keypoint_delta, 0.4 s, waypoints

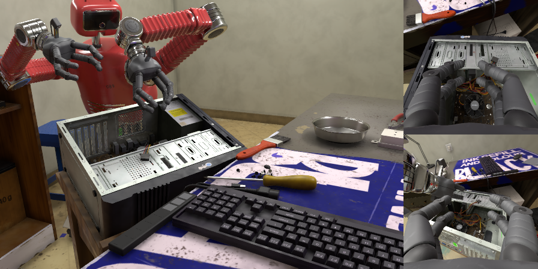R -325 151 1024, 80 37 -48, -56 15 -82, 70, tips 18 -43 146, 18 43 147, -18 43 147, -18 -43 147. L -126 255 993, 38 79 -49, -83 5 -56, 24, tips 18 20 147, 18 -19 146, -18 -19 146, -18 19 146. Camera 1104, -1 33 94, 100 2 0

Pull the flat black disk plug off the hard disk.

R500501500502498504498500497t500499501i500500500m500500500r500500500 L517605487443547580450546586i500500499m500500499r500500499
